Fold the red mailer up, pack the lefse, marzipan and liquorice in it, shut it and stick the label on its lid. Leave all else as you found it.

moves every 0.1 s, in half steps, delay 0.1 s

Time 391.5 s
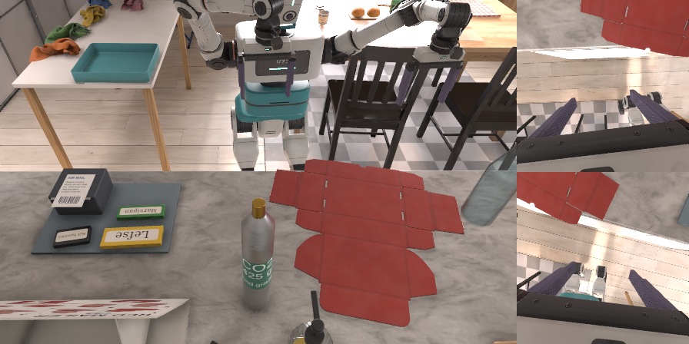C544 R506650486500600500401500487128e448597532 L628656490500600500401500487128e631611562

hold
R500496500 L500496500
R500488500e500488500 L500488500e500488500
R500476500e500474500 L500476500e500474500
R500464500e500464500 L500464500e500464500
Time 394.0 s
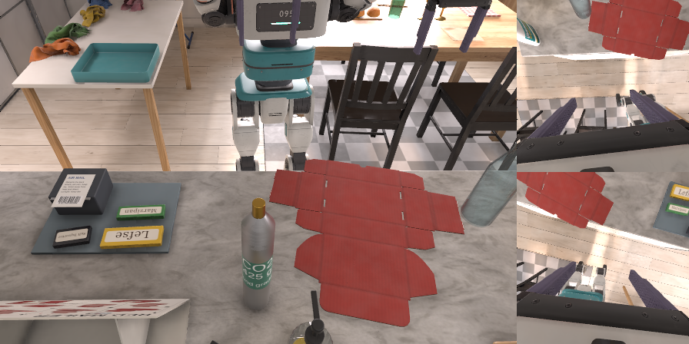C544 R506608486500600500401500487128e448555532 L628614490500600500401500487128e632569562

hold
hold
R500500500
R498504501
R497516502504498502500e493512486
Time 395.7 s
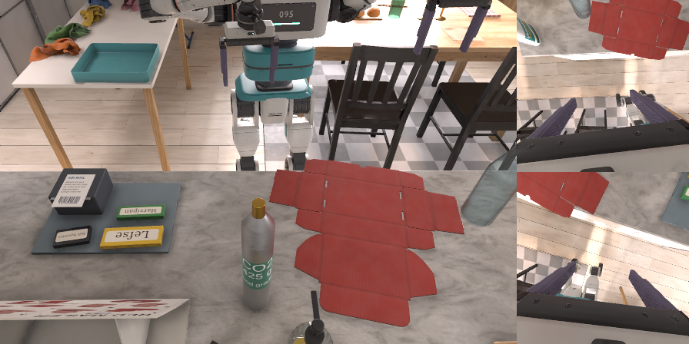C544 R492640487499600503401499483128e427592510 L628613490500600500401500487128e631569561

R487512495494506499500e484530498
R493506497e493512500
R499502498500500500500
hold
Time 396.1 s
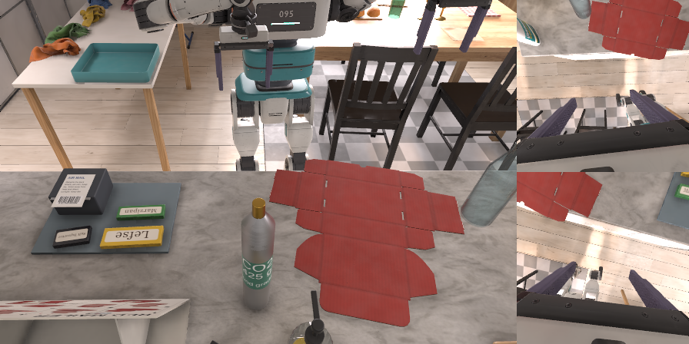C544 R490642486500600500401500487128e423599510 L628613490500600500401500487128e631569562

hold
L536488514499506484500
L578476530497510466500
L618456550496516447500
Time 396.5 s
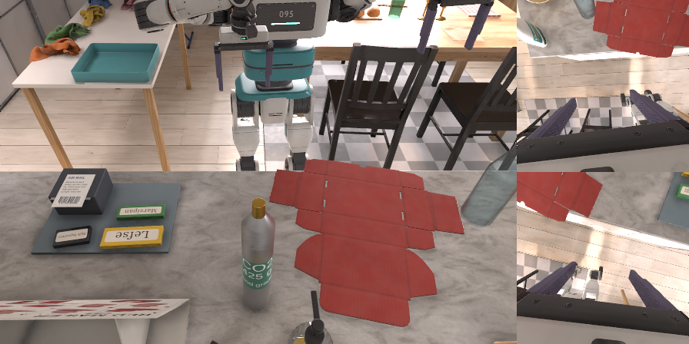C544 R490643485500600500401500487128e423599510 L634612492508600499401508490128e632568563

L649440564497520435500
L660426573499520431500
L660420576502520431500
L648416574506522433500
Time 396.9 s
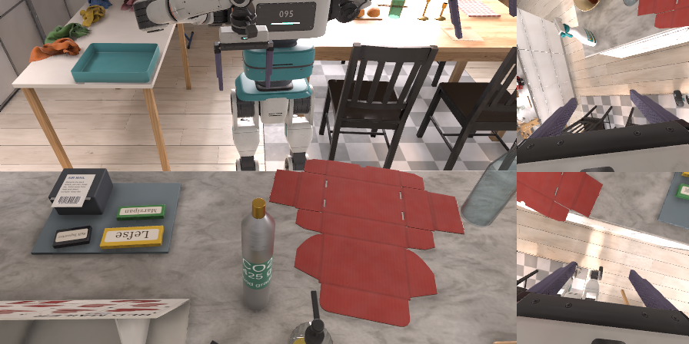C544 R490642486500600500401500487128e423599510 L666598506553585493415553503128e636566579

L638416569509522434500
L625420560510524436500
L610426549512526436500
L591432531515530437500
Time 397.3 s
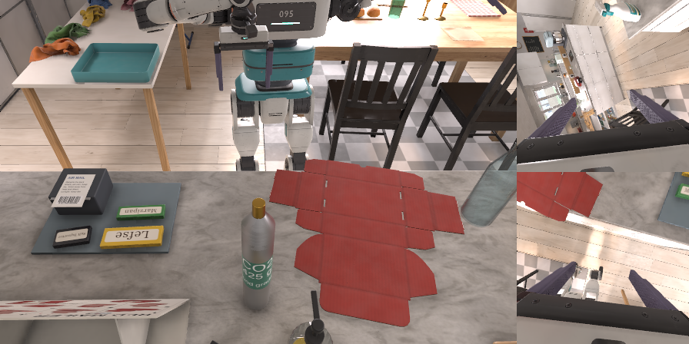C544 R490642486500600500401500487128e423599510 L694581521584552484451585519128e643574598

L570436508516532438500
L544440483516534438500
L516444460516538438500
L484444436516542434500e510558529
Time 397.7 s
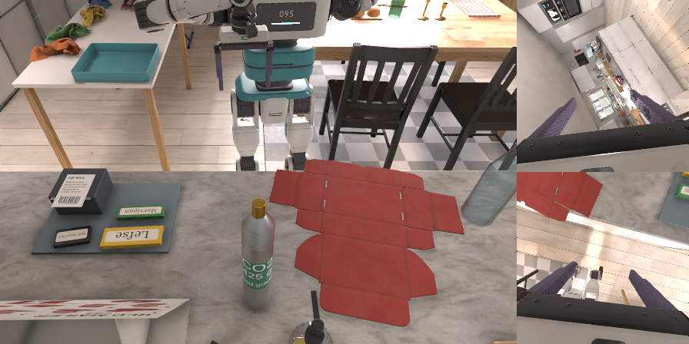C544 R490642486500600500401500487128e423599510 L708567520593513464501593537128e650592610

L452442419515544432500
L417444406514544431500
L389448399512546429500
L362456400510546428500
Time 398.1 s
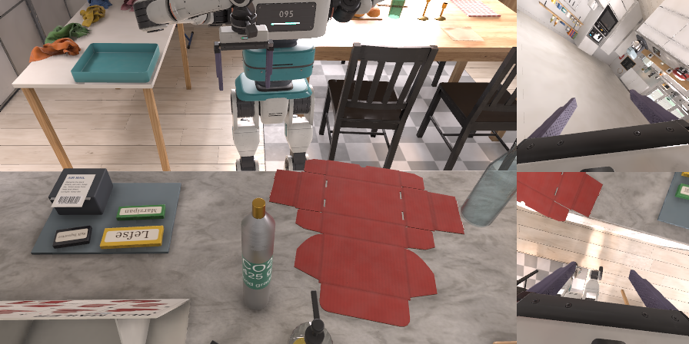C544 R490642486500600500401500487128e423599510 L694555502572474435559572536128e651600615

L343462406507544428500
L329470418505542429500
L326478432503540433500
L341490450499536441500
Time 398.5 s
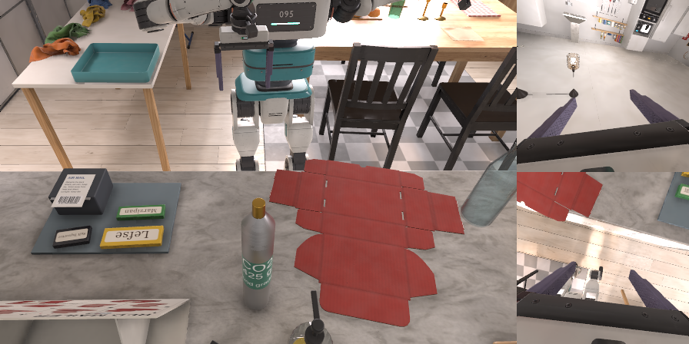C544 R490642486500600500401500487128e423599510 L660547482527451417595528514128e654606609

L361498466498530451500
L374504474499526455500
L392506483498522461500
L410508491498520468500
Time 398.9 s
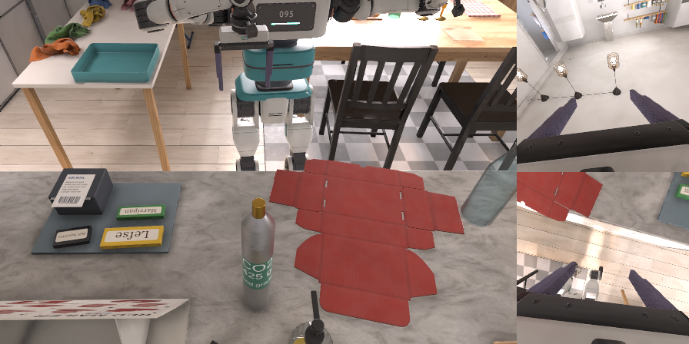C544 R490642486500600500401500487128e423599510 L629548475489448415599490493128e657616597

L418510493497518471500
L419514494497516471500
L412522494498518468500
L388534498498522458500
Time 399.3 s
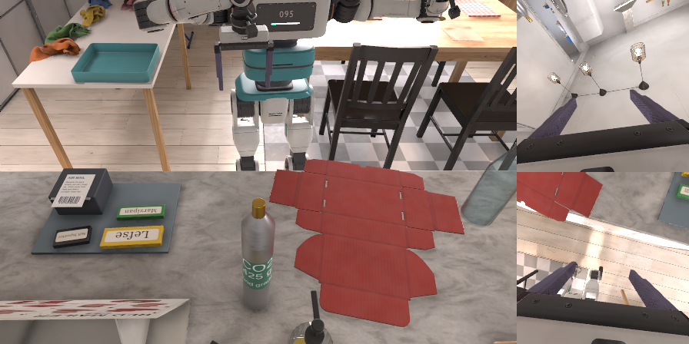C544 R490642486500600500401500487128e423599510 L611551473466452419593467481128e657620590

L370546503497526449500
L350568510495532438500
L343590514495536431500
L351610523496538426500
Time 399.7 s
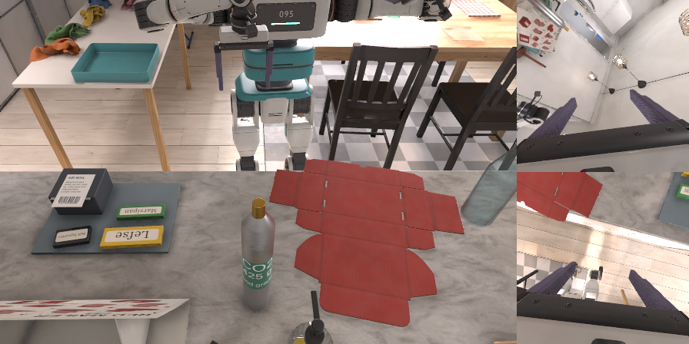C544 R490642486500600500401500487128e423599510 L581563474434470431566433466128e657616582

L365622533495538424500
L389634539494538422500
L413642539495540421500
L442644539498538422500
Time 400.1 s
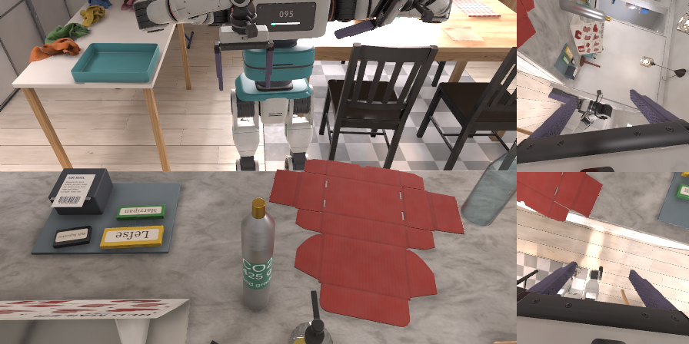C544 R490642486500600500401500487128e423599510 L553590481412514455507409459128e654612569

L466644540500538421500
L497638538501536420500e466462443
L523630535503534418500e463454448
L548614532506532419500e460454452
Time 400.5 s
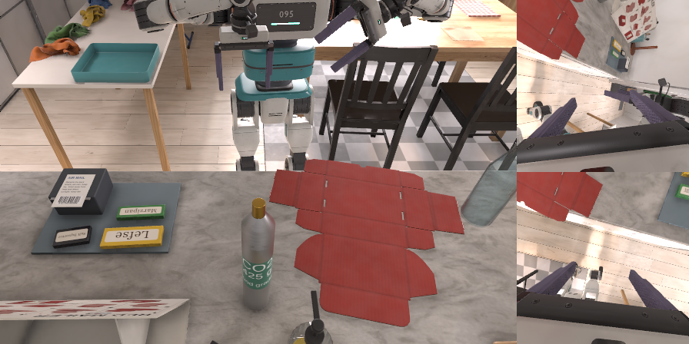C544 R490642486500600500401500487128e423599510 L548621490427564478444425466128e648606556

L569596528506530419500e457456454
L582572522508528422500e456456460
L584548518511522430500e457450469
L575524515510516443500e464456479
